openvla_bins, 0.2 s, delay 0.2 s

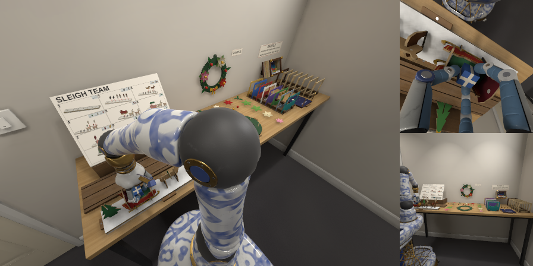R -232 218 553, -3 76 65, -81 36 -46, 33, tips 0 -21 146, 23 12 147, -23 12 146. Base. Head -38 42. Camera 613, 0 -74 -67

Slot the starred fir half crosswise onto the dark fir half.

128 126 126 128 128 128 74 128 127 129 127 128 128 129 128 128 128 128 128 128 128
